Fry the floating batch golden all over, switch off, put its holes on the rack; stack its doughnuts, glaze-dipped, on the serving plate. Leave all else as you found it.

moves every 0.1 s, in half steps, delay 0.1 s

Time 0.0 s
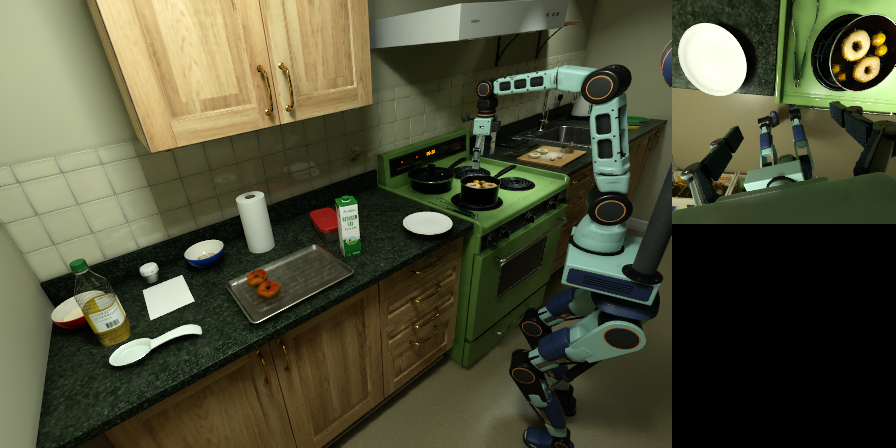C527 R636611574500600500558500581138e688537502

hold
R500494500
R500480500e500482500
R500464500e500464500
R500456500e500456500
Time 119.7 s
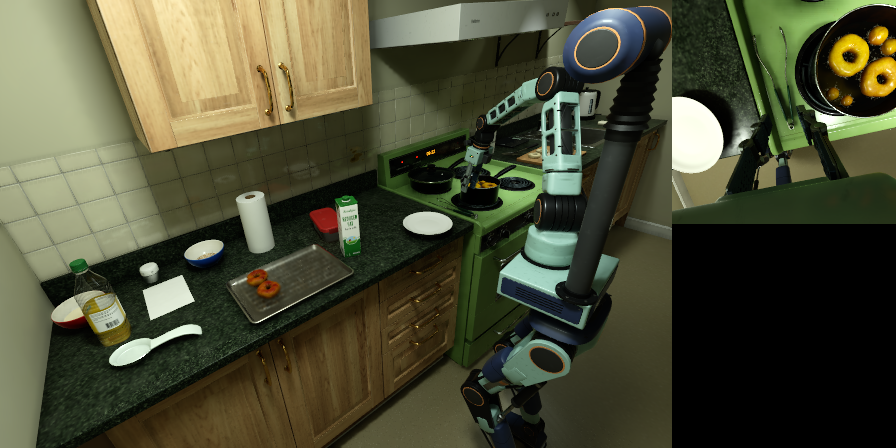C527 R635643595488598517583500556046e658535506

hold
hold
hold
hold
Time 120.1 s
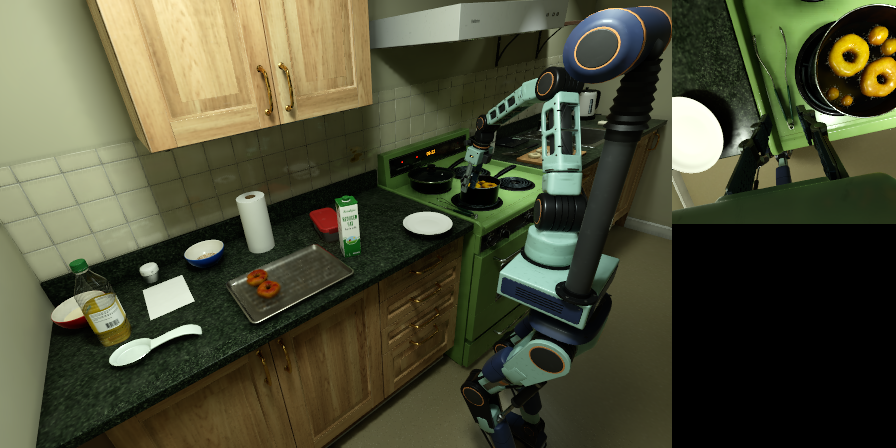C527 R635643595488598517583500556046e658535506

hold
hold
hold
hold
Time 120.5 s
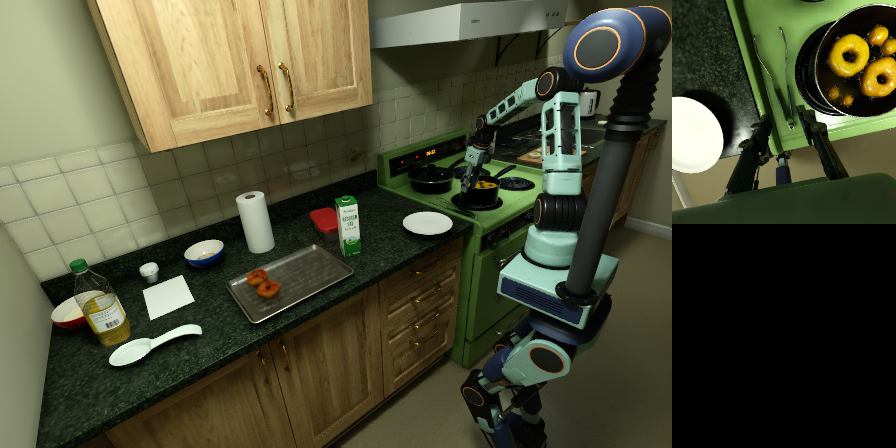C527 R635643595488598517583500556046e658535506

hold
hold
hold
hold
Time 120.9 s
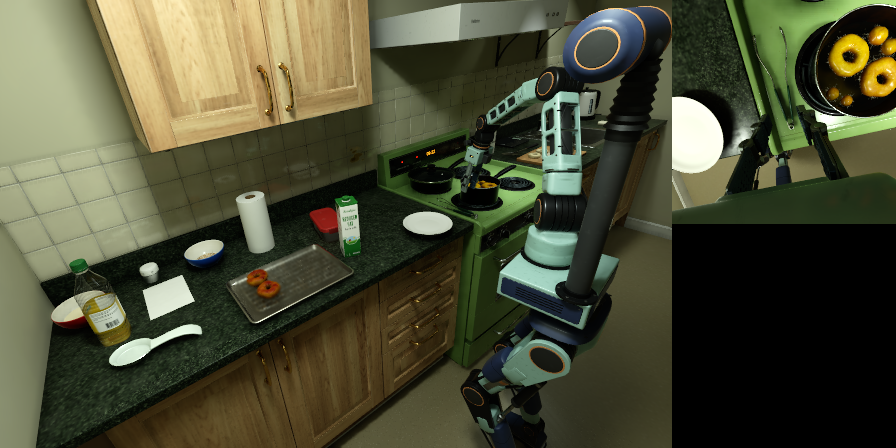C527 R635643595488598517583500556046e658535506

hold
hold
hold
hold
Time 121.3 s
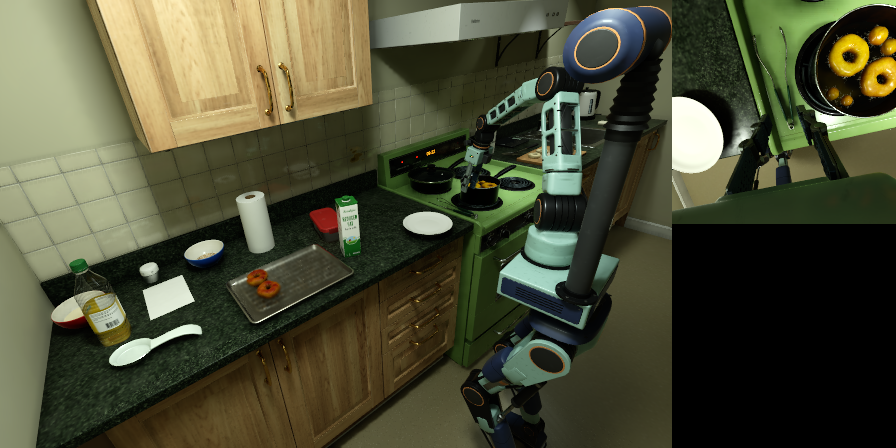C527 R635643595488598517583500556046e658535506

hold
hold
hold
hold
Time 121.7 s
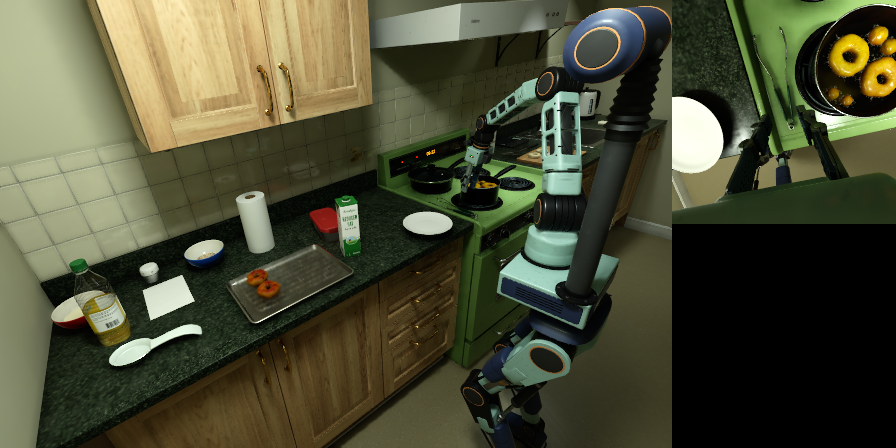C527 R635643595488598517583500556046e658535506

hold
hold
hold
hold
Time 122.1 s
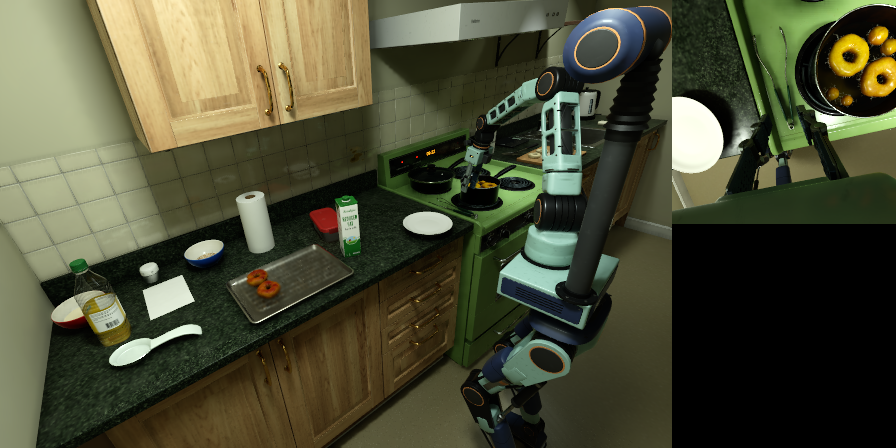C527 R635643595488598517583500556046e658535506

hold
hold
hold
hold
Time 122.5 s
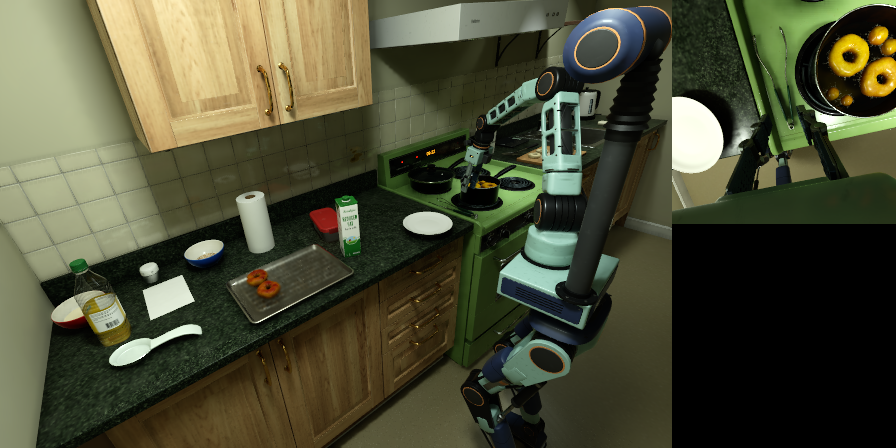C527 R635643595488598517583500556046e658535506

hold
hold
hold
hold
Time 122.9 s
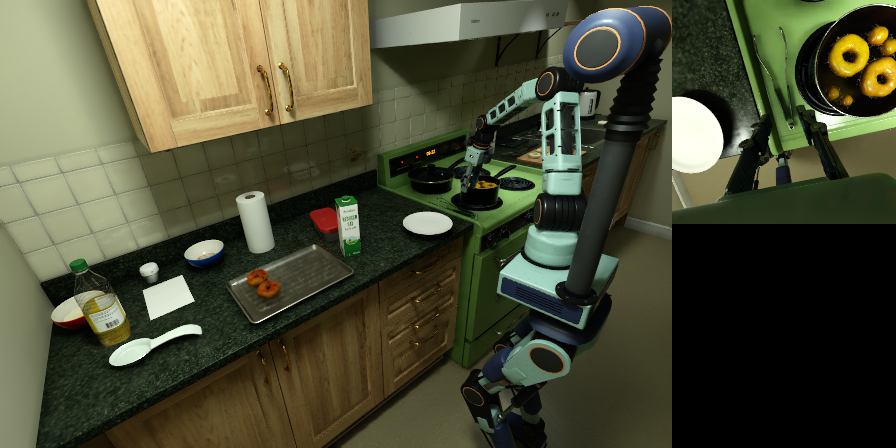C527 R635643595488598517583500556046e658535506

hold
hold
hold
hold
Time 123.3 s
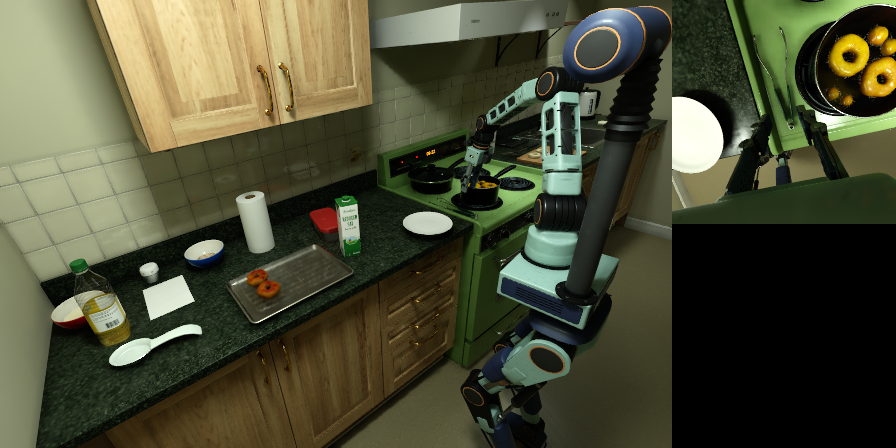C527 R635643595488598517583500556046e658535506

hold
hold
hold
hold
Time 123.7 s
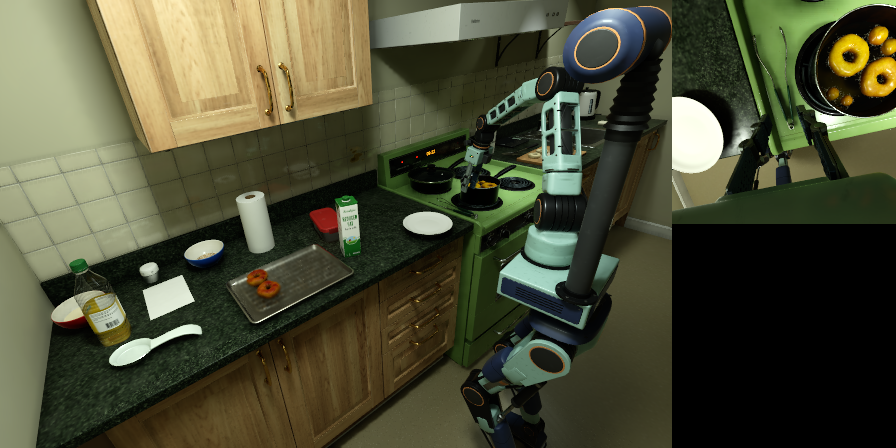C527 R635643595488598517583500556046e658535506

hold
hold
hold
hold
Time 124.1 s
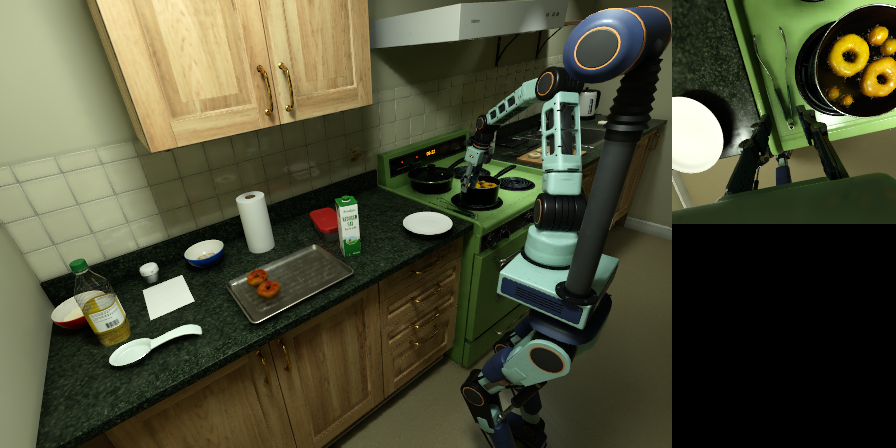C527 R635643595488598517583500556046e658535506

hold
hold
hold
hold
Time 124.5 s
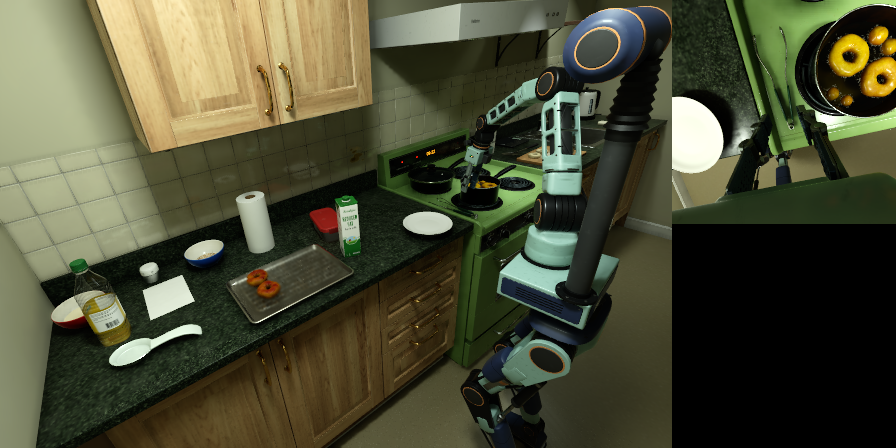C527 R635643595488598517583500556046e658535506

hold
hold
hold
hold
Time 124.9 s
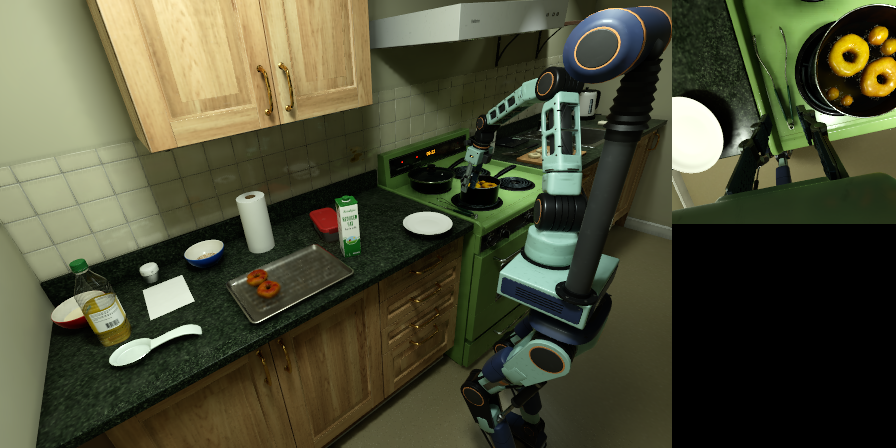C527 R635643595488598517583500556046e658535506

hold
hold
hold
hold
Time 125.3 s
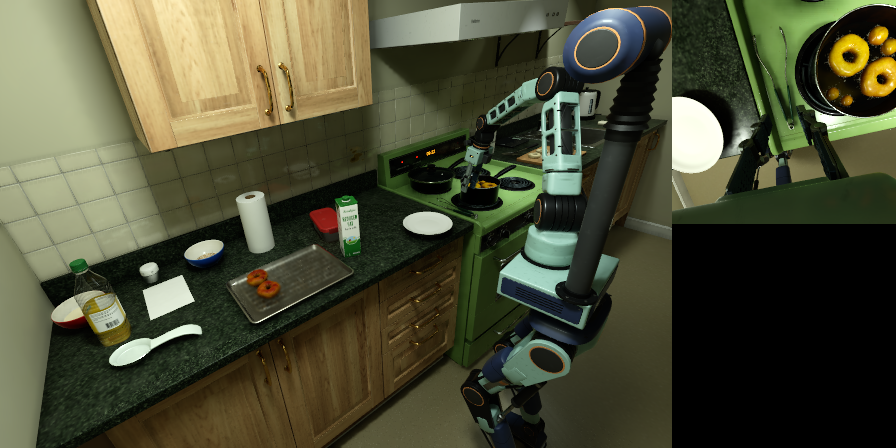C527 R635643595488598517583500556046e658535506

hold
hold
hold
hold
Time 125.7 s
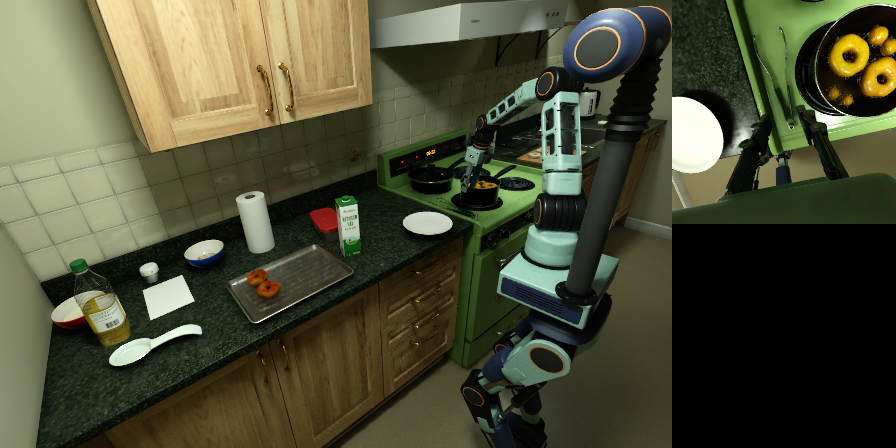C527 R635643595488598517583500556046e658535506

hold
hold
hold
hold
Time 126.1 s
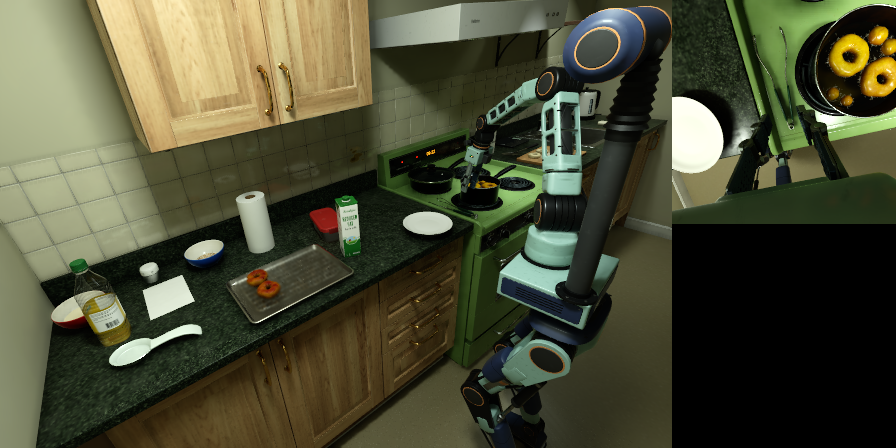C527 R635643595488598517583500556046e658535506

hold
hold
hold
hold
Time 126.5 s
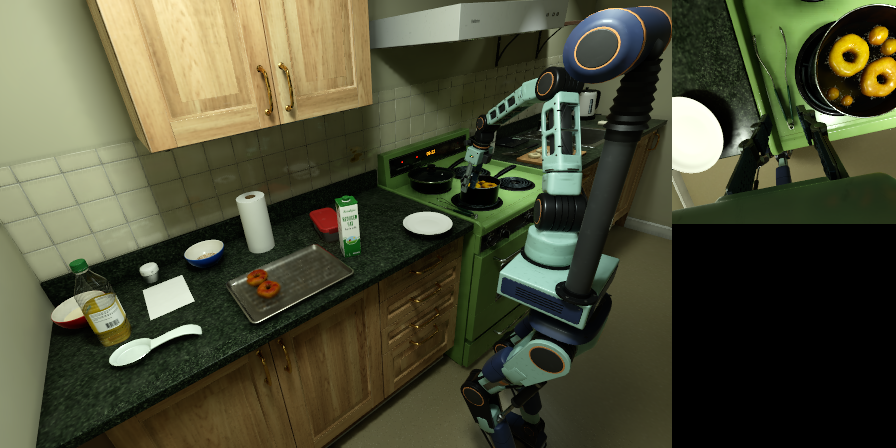C527 R635643595488598517583500556046e658535506

hold
hold
hold
hold
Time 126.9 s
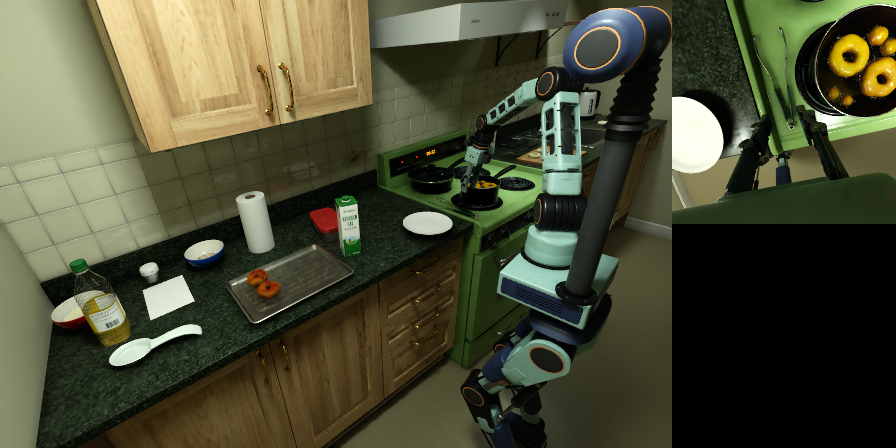C527 R635643595488598517583500556046e658535506

hold
hold
hold
hold
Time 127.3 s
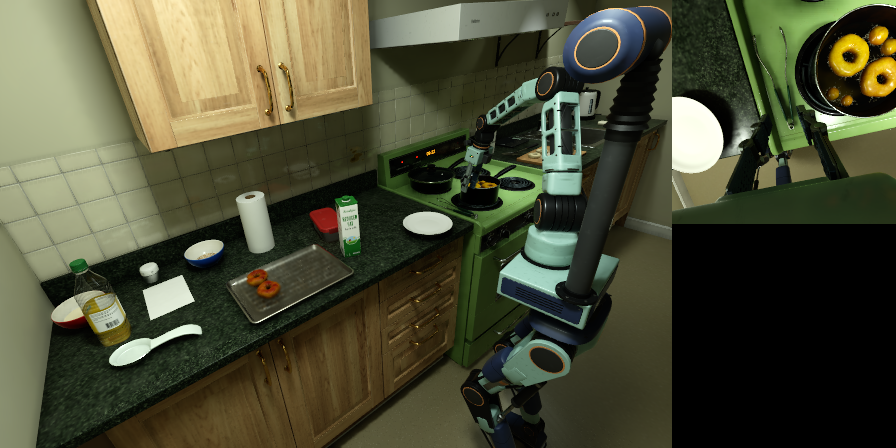C527 R635643595488598517583500556046e658535506

hold
hold
hold
hold
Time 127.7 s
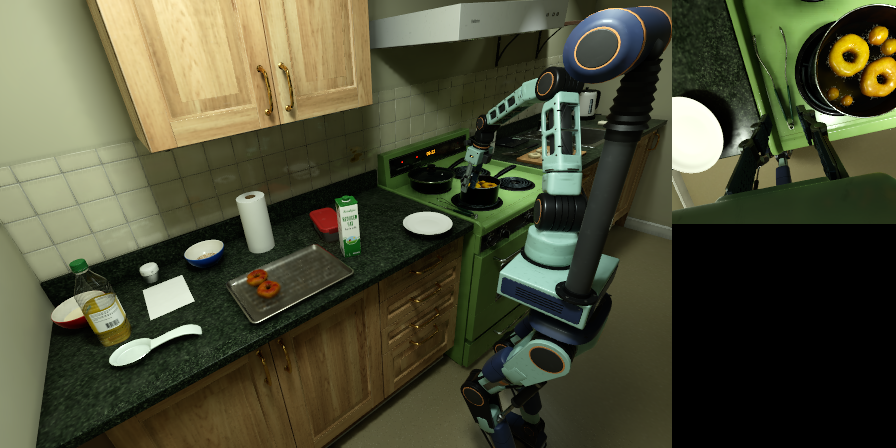C527 R635643595488598517583500556046e658535506

hold
hold
hold
hold
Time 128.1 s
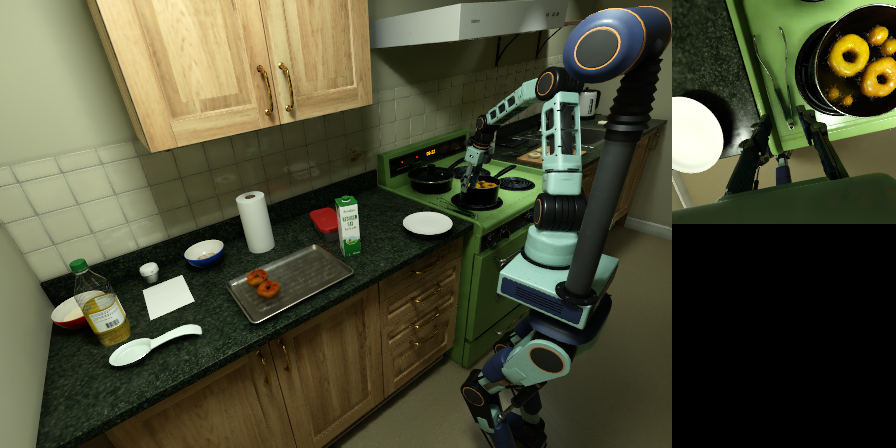C527 R635643595488598517583500556046e658535506

hold
hold
hold
hold
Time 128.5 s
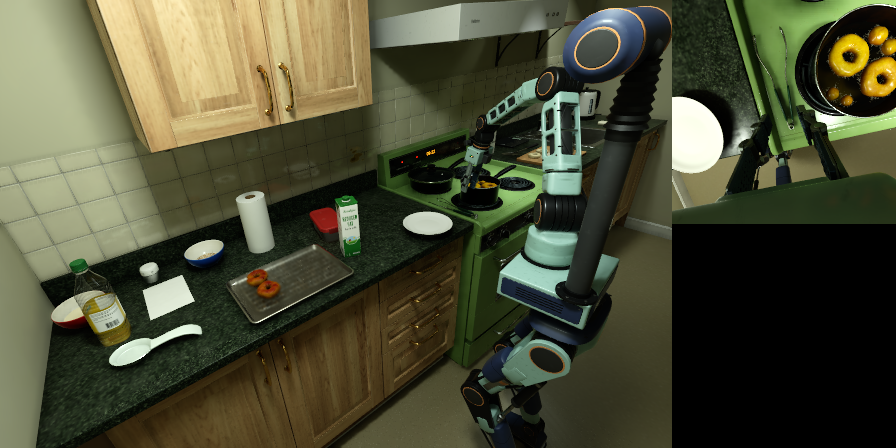C527 R635643595488598517583500556046e658535506

hold
hold
hold
hold
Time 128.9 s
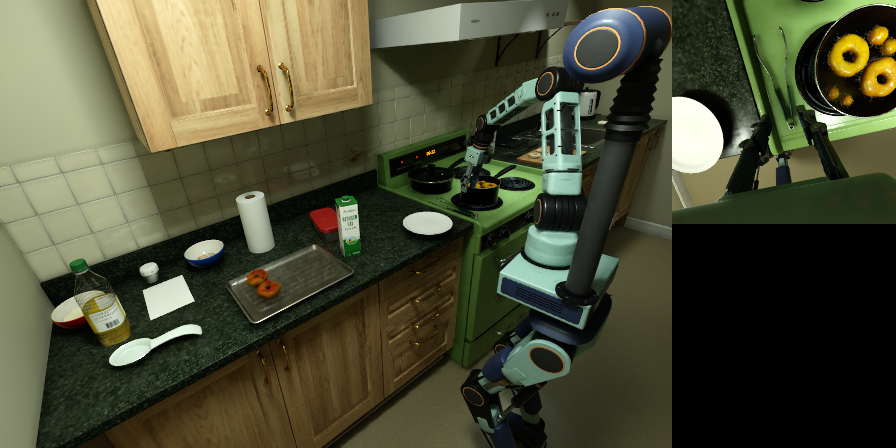C527 R635643595488598517583500556046e658535506

hold
hold
hold
hold
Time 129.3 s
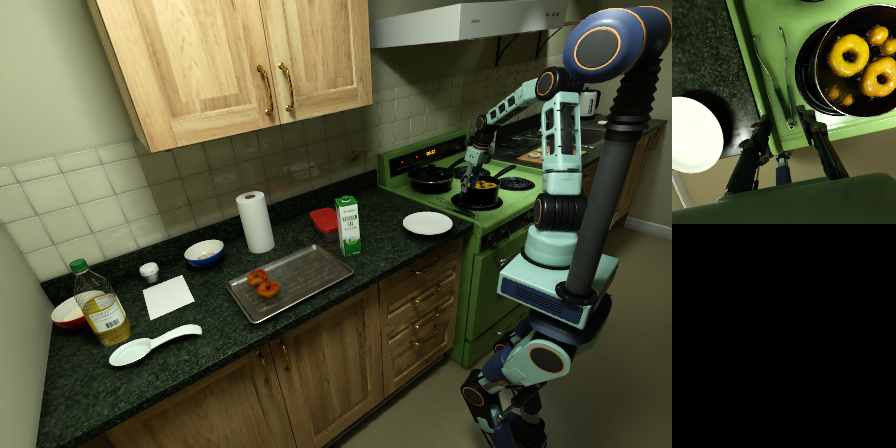C527 R635643595488598517583500556046e658535506

hold
hold
hold
hold
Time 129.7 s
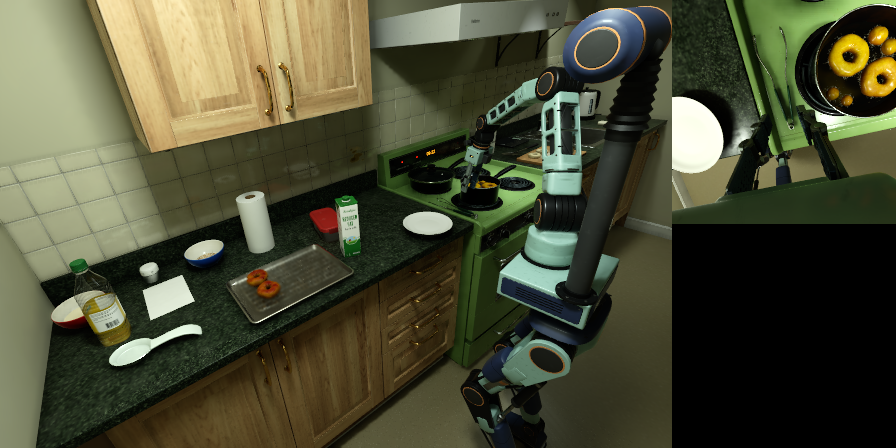C527 R635643595488598517583500556046e658535506

hold
hold
hold
hold
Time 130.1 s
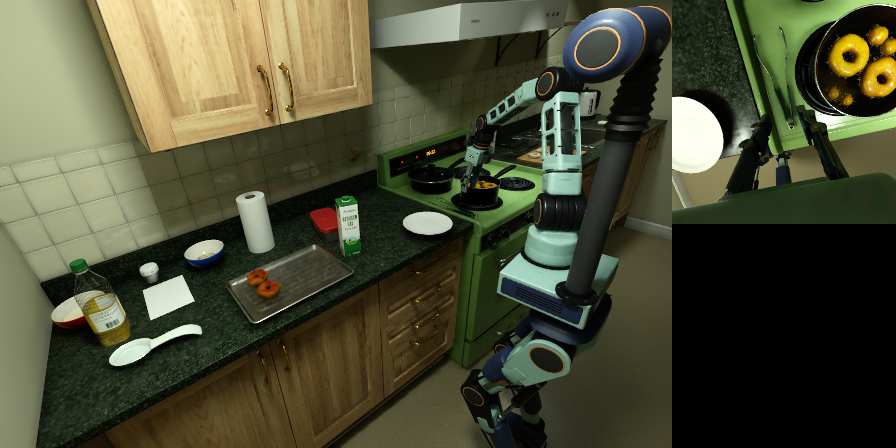C527 R635643595488598517583500556046e658535506

hold
hold
hold
hold
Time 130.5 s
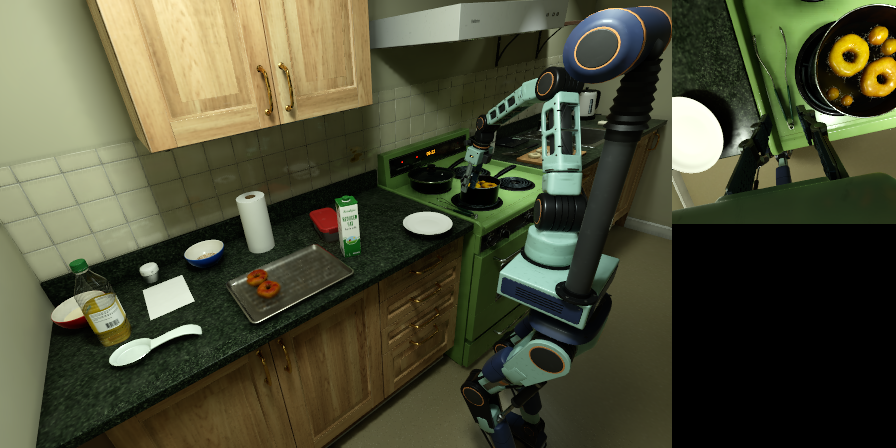C527 R635643595488598517583500556046e658535506

hold
hold
hold
hold
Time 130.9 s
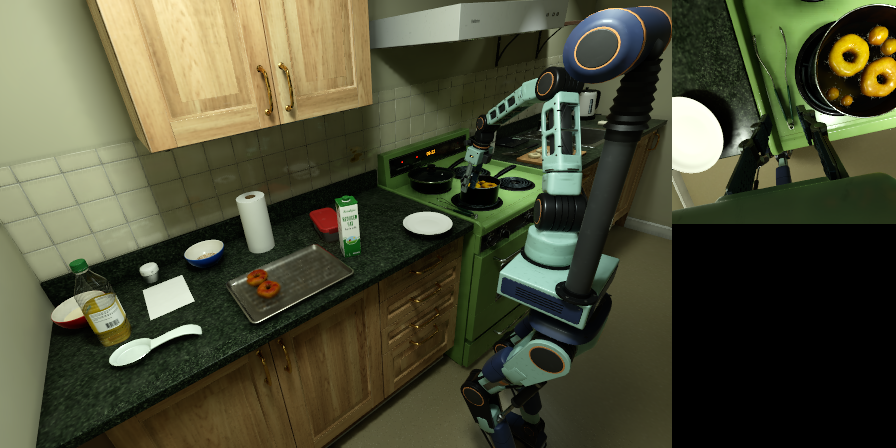C527 R635643595488598517583500556046e658535506

hold
hold
hold
hold
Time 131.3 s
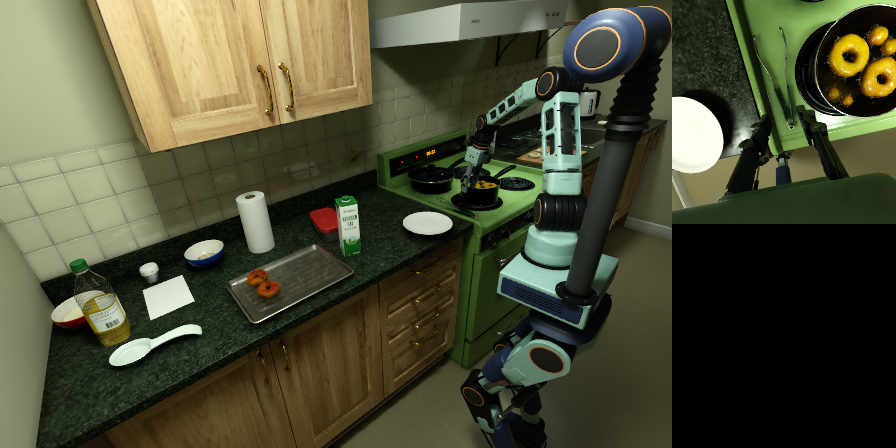C527 R635643595488598517583500556046e658535506

hold
hold
hold
hold
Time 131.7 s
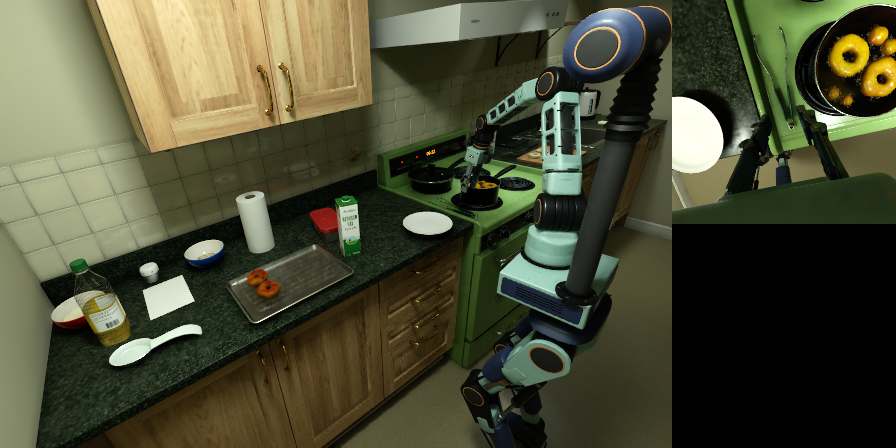C527 R635643595488598517583500556046e658535506

hold
hold
hold
hold
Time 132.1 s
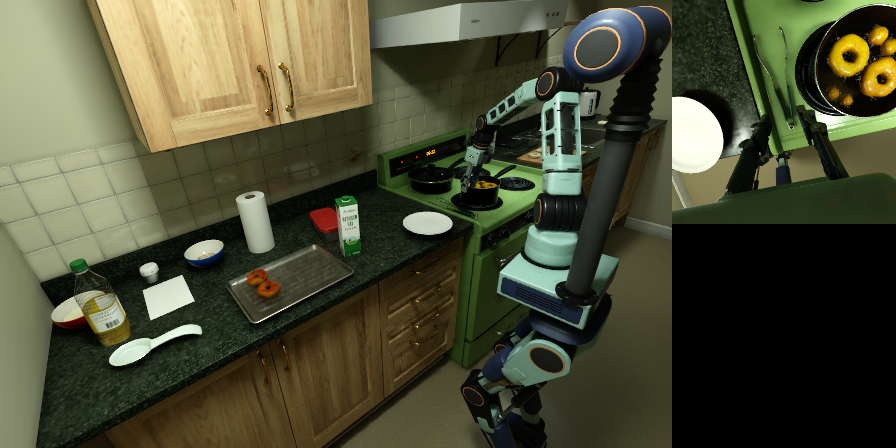C527 R635643595488598517583500556046e658535506

hold
hold
hold
hold
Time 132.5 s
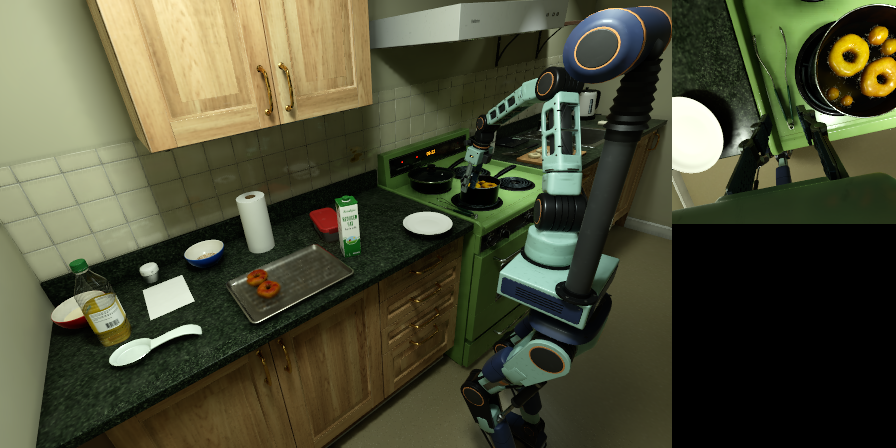C527 R635643595488598517583500556046e658535506

hold
hold
hold
hold
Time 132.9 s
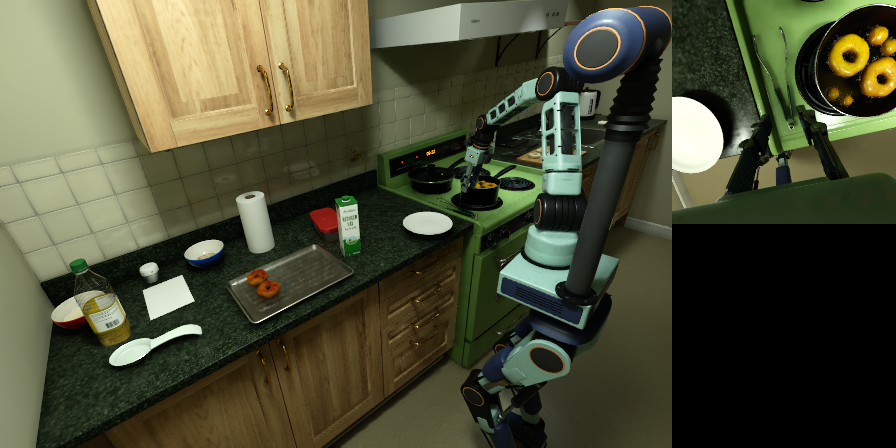C527 R635643595488598517583500556046e658535506

hold
hold
hold
hold
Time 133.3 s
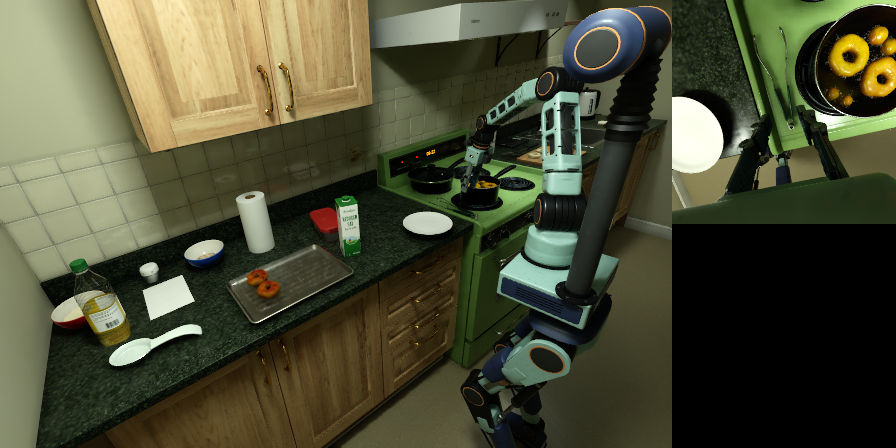C527 R635643595488598517583500556046e658535506

hold
hold
hold
hold
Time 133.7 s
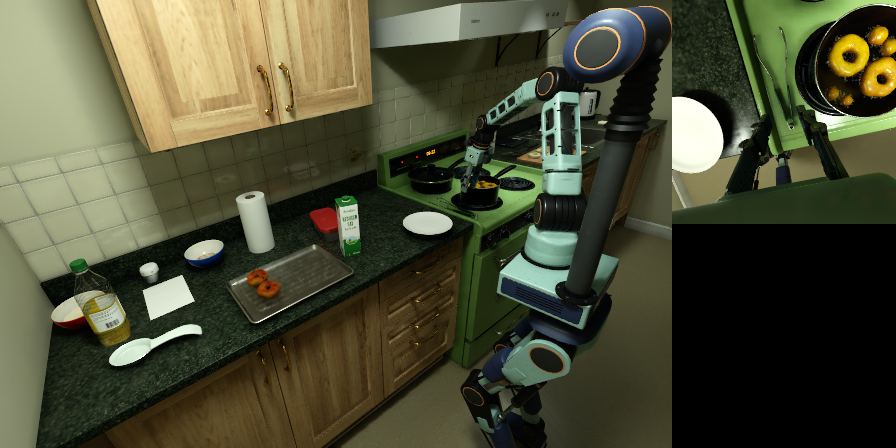C527 R635643595488598517583500556046e658535506

hold
hold
hold
hold
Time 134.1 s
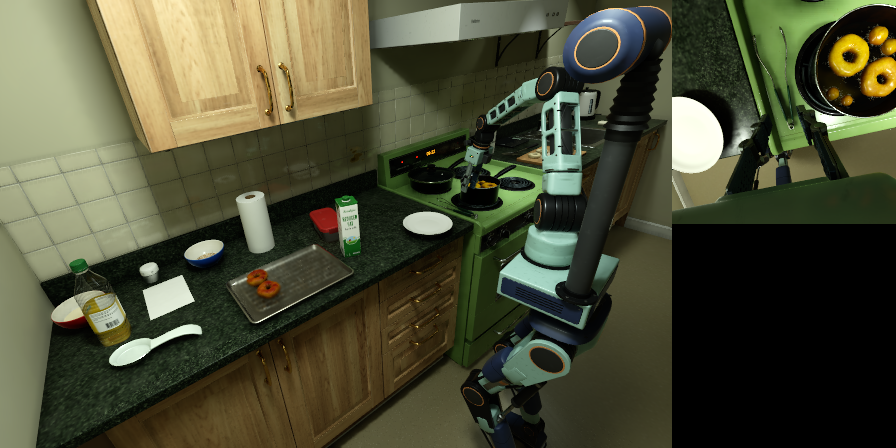C527 R635643595488598517583500556046e658535506

hold
hold
hold
hold
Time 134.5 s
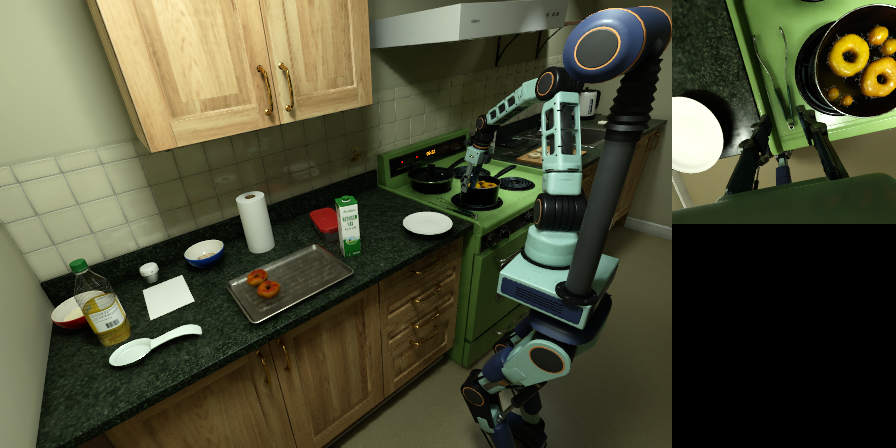C527 R635643595488598517583500556046e658535506

hold
hold
hold
hold
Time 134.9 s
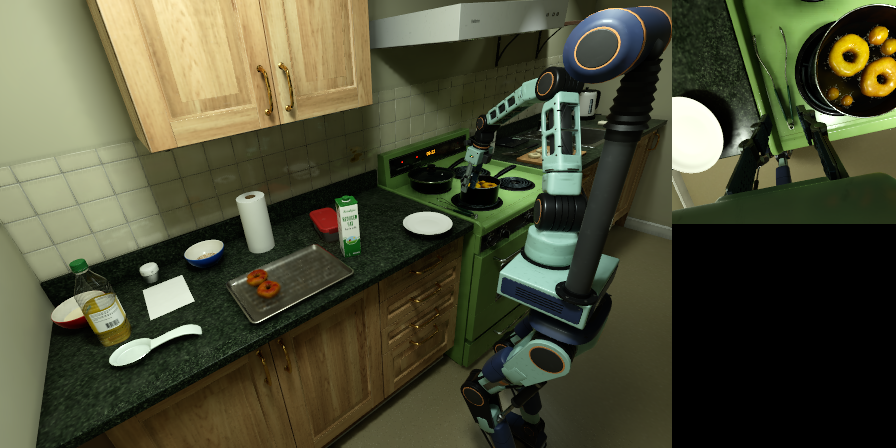C527 R635643595488598517583500556046e658535506

hold
hold
hold
hold
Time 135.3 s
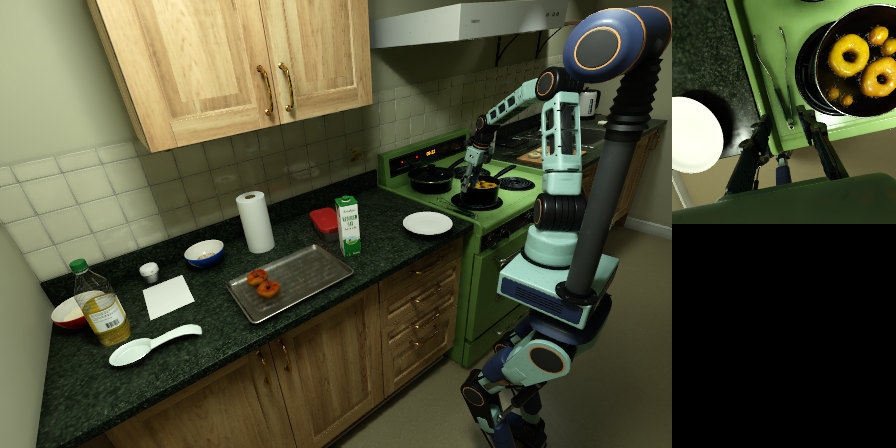C527 R635643595488598517583500556046e658535506

hold
hold
hold
hold
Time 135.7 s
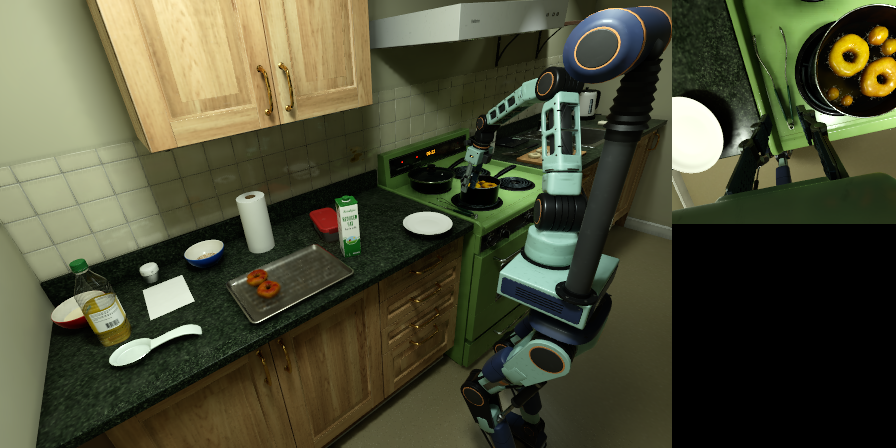C527 R635643595488598517583500556046e658535506

hold
hold
hold
hold
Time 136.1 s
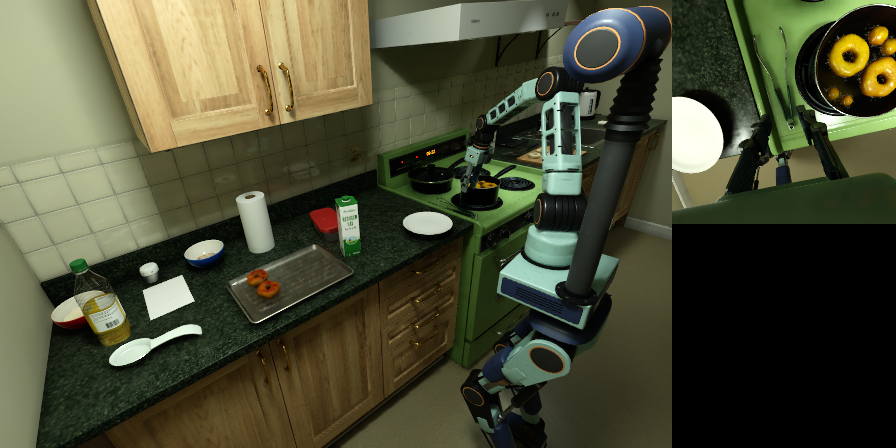C527 R635643595488598517583500556046e658535506

hold
hold
hold
hold
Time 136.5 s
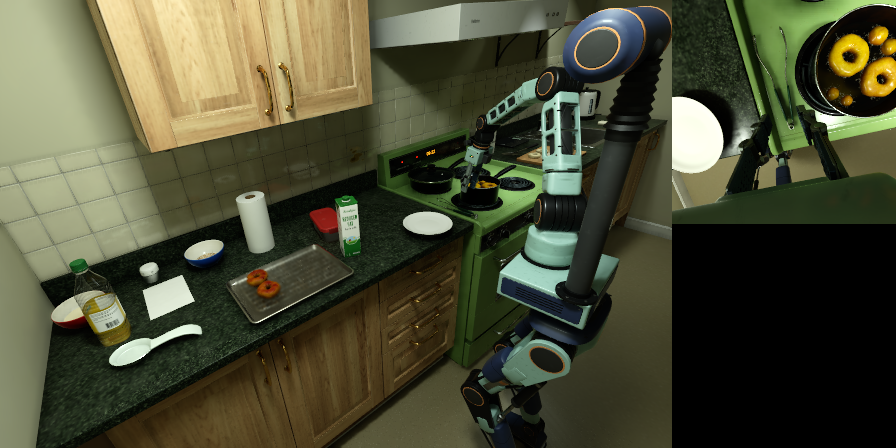C527 R635643595488598517583500556046e658535506

hold
hold
hold
hold
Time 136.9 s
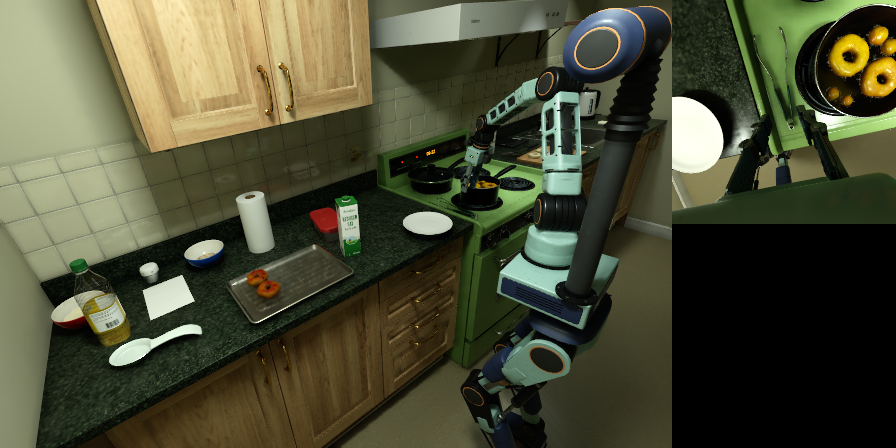C527 R635643595488598517583500556046e658535506

hold
hold
hold
hold
